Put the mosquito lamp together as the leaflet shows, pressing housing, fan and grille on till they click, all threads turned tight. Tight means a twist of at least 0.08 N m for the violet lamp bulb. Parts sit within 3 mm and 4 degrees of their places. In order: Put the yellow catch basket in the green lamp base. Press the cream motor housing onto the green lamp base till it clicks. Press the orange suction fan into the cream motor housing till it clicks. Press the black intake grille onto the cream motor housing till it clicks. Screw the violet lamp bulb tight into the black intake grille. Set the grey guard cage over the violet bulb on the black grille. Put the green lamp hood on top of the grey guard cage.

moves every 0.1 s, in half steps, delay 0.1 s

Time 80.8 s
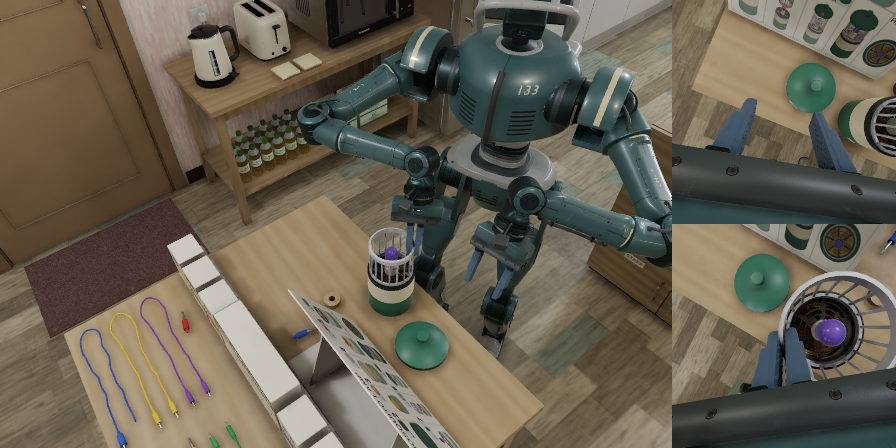C547 R527731445490590458403500523005e475688515 L559723414466588467429500571056e648698419

hold
hold
hold
hold
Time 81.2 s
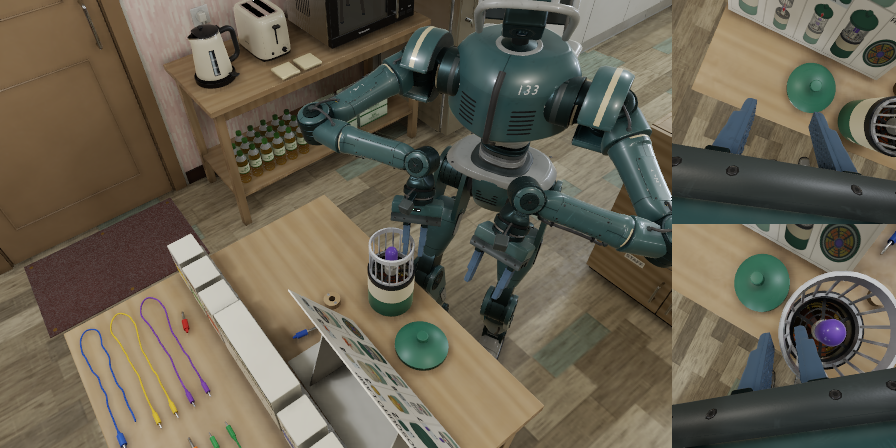C547 R527731445490590458403500523023e475688515 L559723414466588467429500571056e648698419

hold
R498472501e496478499 L484524501500502500500
R488446502500502500505 L465550503500506500500
R456448506500508500500 L455566504502508499500
R422464512500516500507 L449574504502510499500
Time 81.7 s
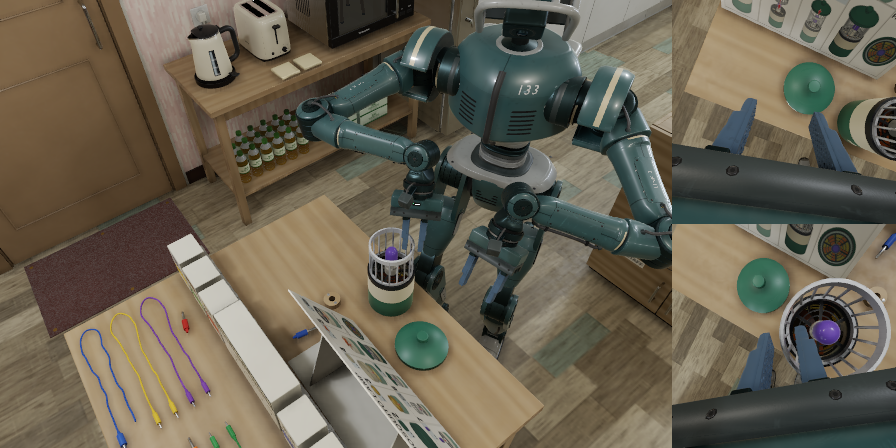C547 R526725446490590458403500524028e474684515 L555728414466588468431499572056e645700419

R402480515498520501500 L444578503500510500500
R394492517499522503506 L444578503500510500497e459526511
R390498516501522502500 L447578504502510499497
R388500517498522501505 L449574504502508499500
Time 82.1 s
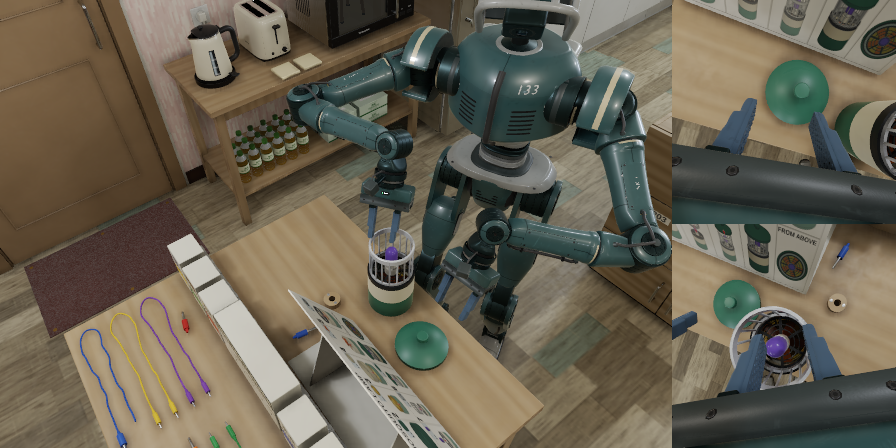C547 R503720449483590460408500539041e467681532 L542747415464589472437499578053e635708423

R388504519498522501500 L455562504500508500500
R390508518499520503506 L465546503500506500500
R392508516497520503500e492494549 L482526502
R394508515497522503504e494492542
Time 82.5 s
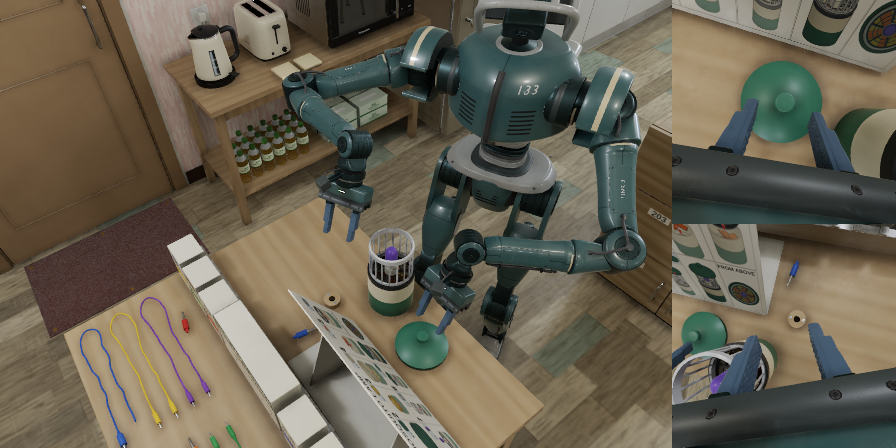C547 R482721453477589462414500552052e464681542 L534759416463589474441499580053e629712425

R408508515497518503500
R430508512498514501500
R460504506498508501500
hold
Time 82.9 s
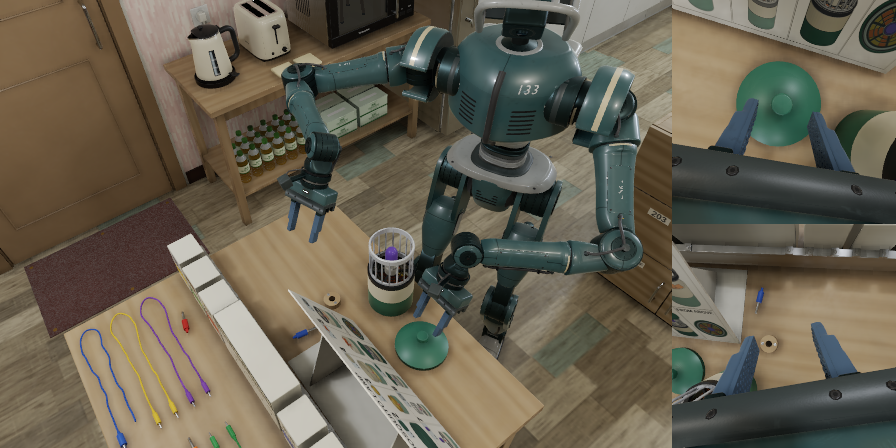C547 R461722456470588463423500564056e464680550 L533760416463589474441499580053e628712425

hold
hold
L492518494
L484534488
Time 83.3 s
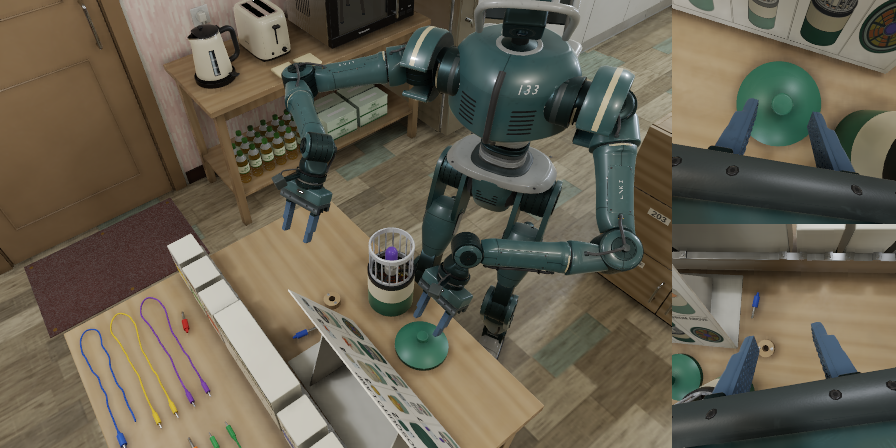C547 R460722456470588463423500564056e464680550 L533760416463589474441499580053e628712425

R500500500 L486540490
L492538494
L497536497
L499532498
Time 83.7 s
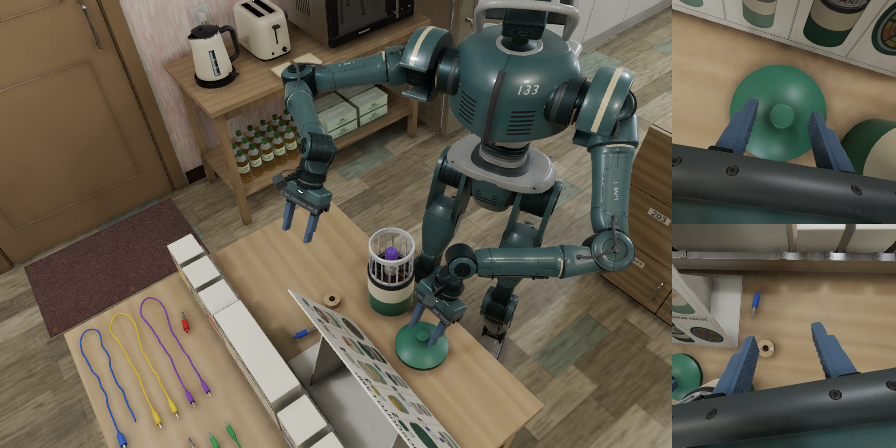C547 R460722456470588463423500564056e464680550 L530768414463589474441499580053e626715427

L500518500
hold
L500500500
L500500500500500500472
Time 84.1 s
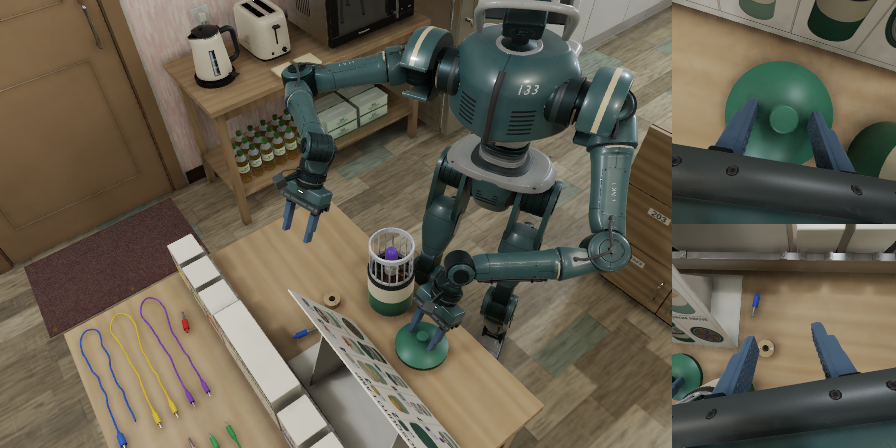C547 R460722456470588463423500564056e464680550 L530773414463589474441499580053e625716428

hold
hold
hold
hold
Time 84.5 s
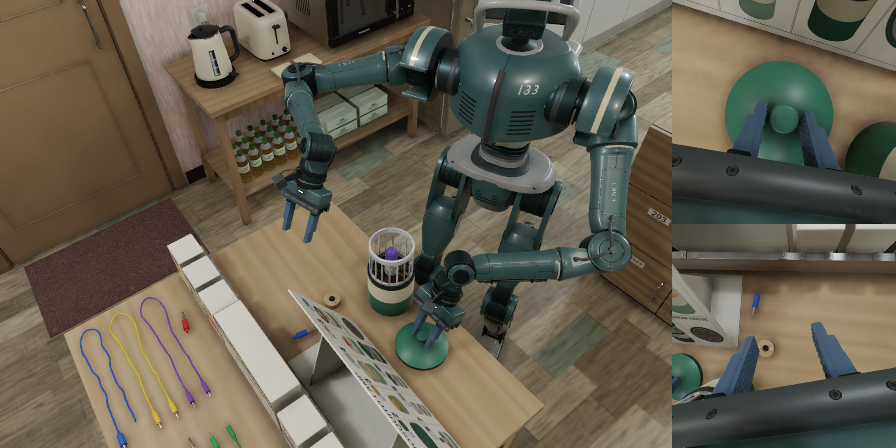C547 R460722456470588463423500564056e464680550 L530773414463589474441499580030e626716429

hold
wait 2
L501470502
L499438503500502500500
L495412506500506500500
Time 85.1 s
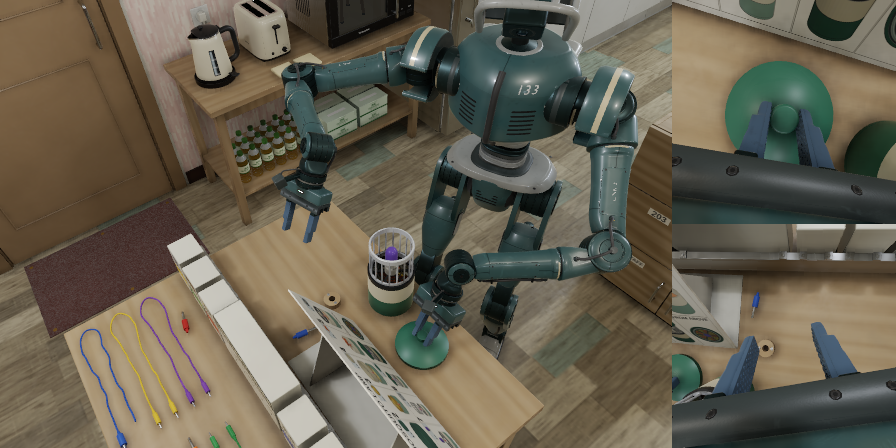C547 R460722456470588463423500564056e464680550 L530770414463589474441499580027e626716428

L495400512499510498500
L494392514499512498500
L492390515500512500500
L494392513502512499500
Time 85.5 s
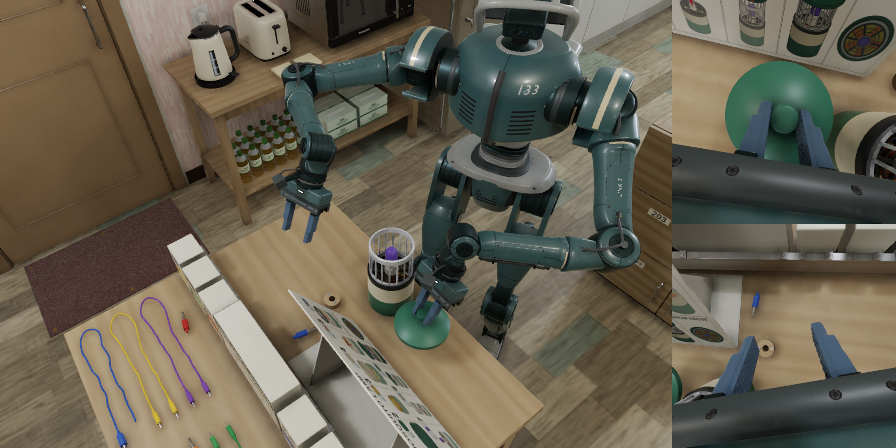C547 R460722456470588463423500564056e464680550 L529746417462589477447500585027e624705422

L494392514502510499500
L490392520500512500500
L486398530500512500500
L475426554500512500500
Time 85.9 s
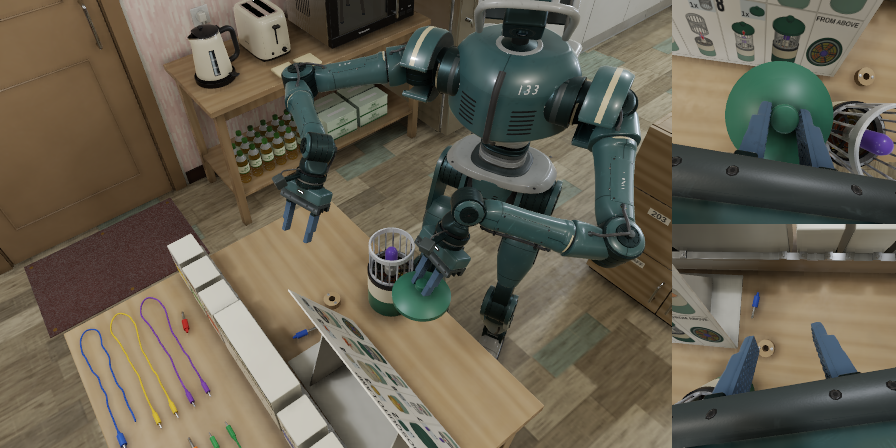C547 R460722456470588463423500564056e464680550 L527722421460589480455499589027e619694419

L463456581500512500500
L455482596500512500500
L456498598500512500500
L462506586500510500500
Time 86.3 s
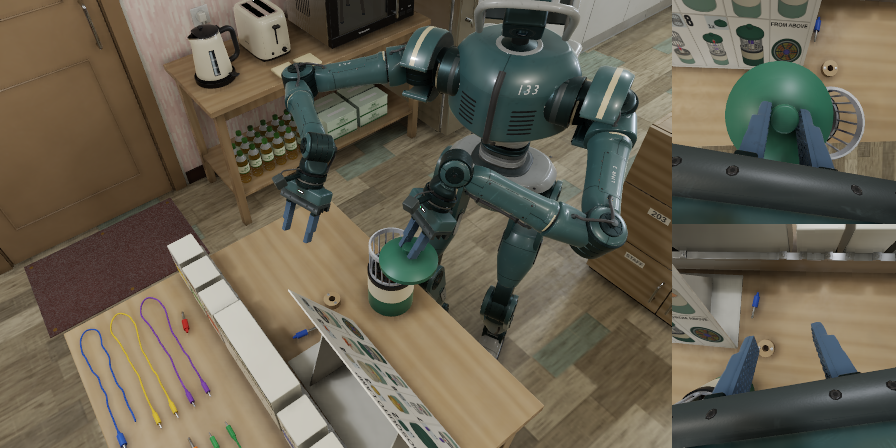C547 R460722456470588463423500564056e464680550 L519713439458589484463499593027e606691423

L471508566501508502500
L484506535
L495504510
L500502500500500500500
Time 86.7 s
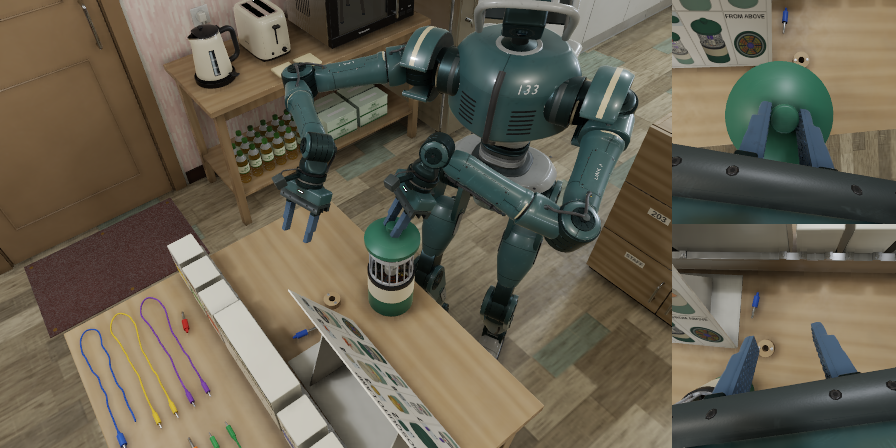C547 R460722456470588463423500564056e464680550 L514715450457589486468499595027e601692426

hold
hold
L500510500
L501520497
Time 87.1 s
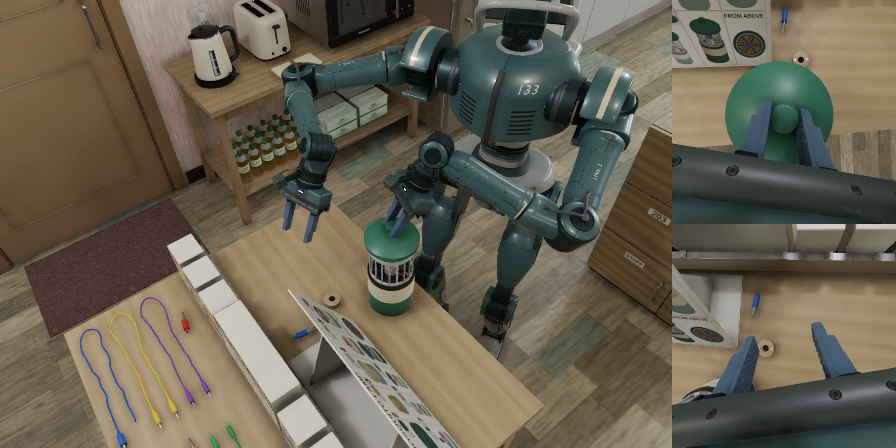C547 R460722456470588463423500564056e464680550 L514715451457589486468499595027e601692426

L501520497
L500514500
L501512502
L500512500
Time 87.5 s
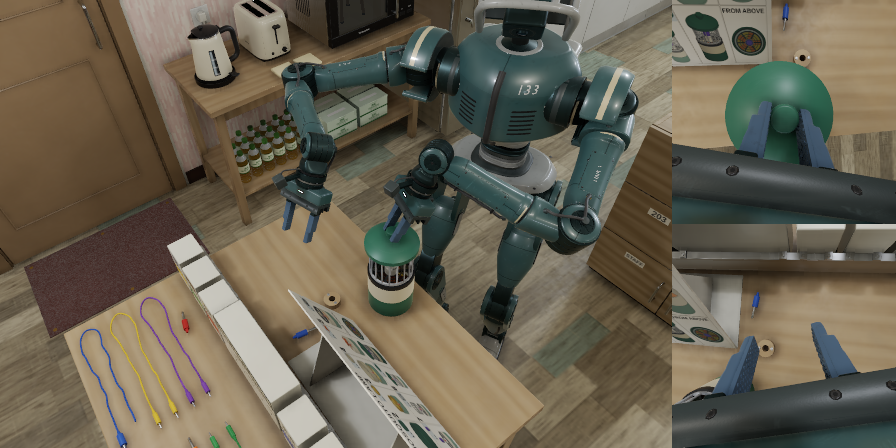C547 R460722456470588463423500564056e464680550 L514719450457589486468499595027e602694426

hold
L500502500
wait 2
L500502500500500500519
hold
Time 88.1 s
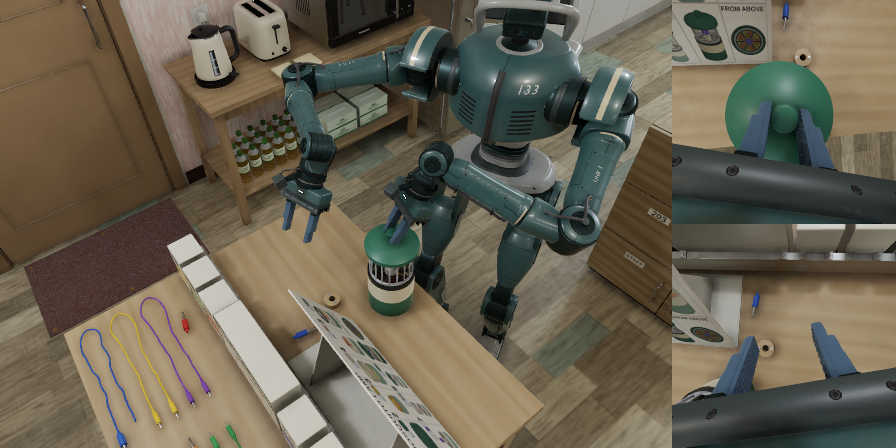C547 R460722456470588463423500564056e464680550 L514720450457589486468499595027e602695426

hold
hold
hold
hold
L500486500
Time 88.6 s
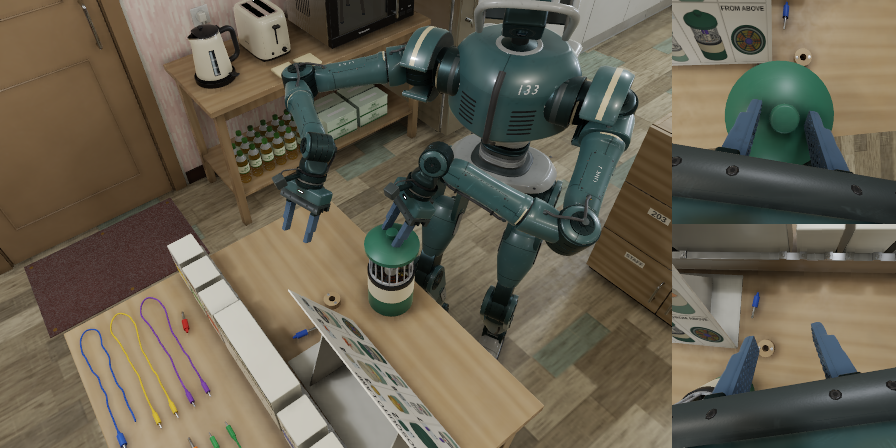C547 R460722456470588463423500564056e464680550 L514720450457589486468499595046e602695426

L504462501
L521450508500500500503
L550456518499500503500
L573470525499500503500
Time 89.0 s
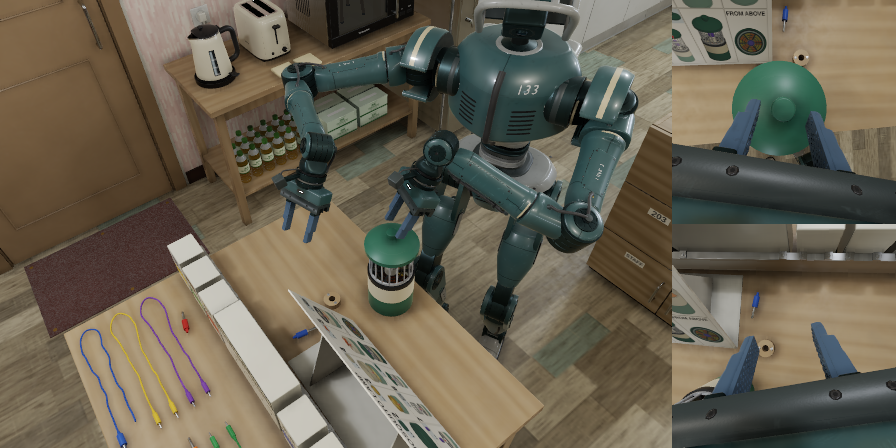C547 R460722456470588463423500564056e464680550 L518713452456589486468499595049e602692425

L585476530499500503500
L590482532499500503505e553484475
L592484532497500505500e562462470
L584484528e552466477
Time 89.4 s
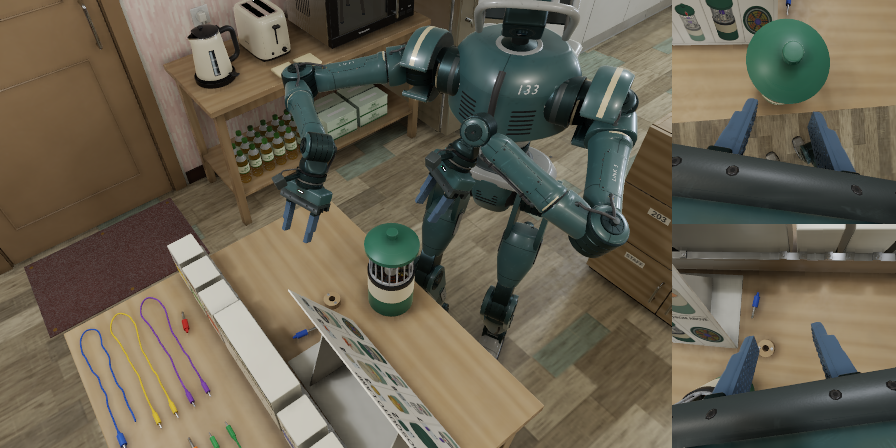C547 R460722456470588463423500564056e464680550 L536707458454587485468499595054e612690421

L571488524501500502500e543466484
L545492517e532466488
L521498508e513480496
L504500501499500498503
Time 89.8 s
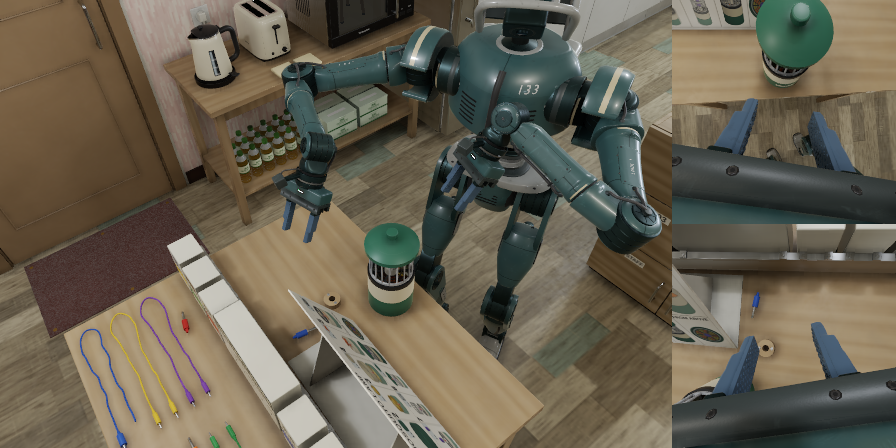C547 R460722456470588463423500564056e464680550 L549705462452586485468499595054e622682416

hold
L498500501500500500500
hold
hold
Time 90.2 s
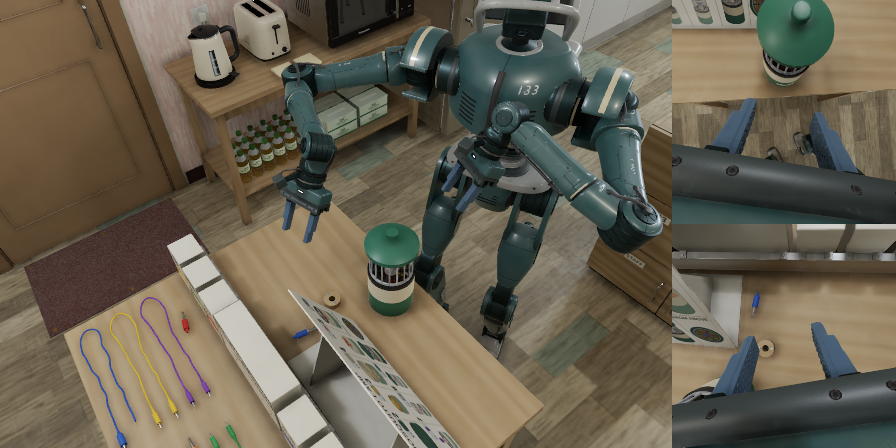C547 R460722456470588463423500564056e464680550 L550705462452586484468500595057e622681416

hold
hold
hold
hold
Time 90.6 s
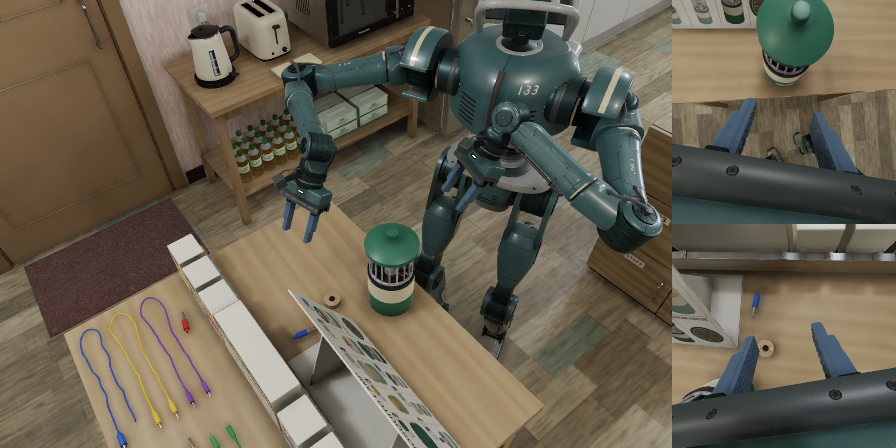C547 R460722456470588463423500564056e464680550 L550705462452586484468500595057e622681416

hold
hold
hold
hold
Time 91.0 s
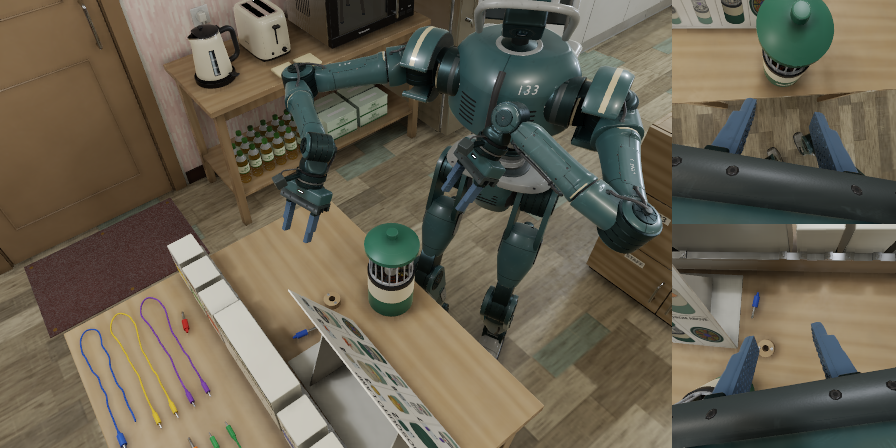C547 R460722456470588463423500564056e464680550 L550705462452586484468500595057e622681416

done
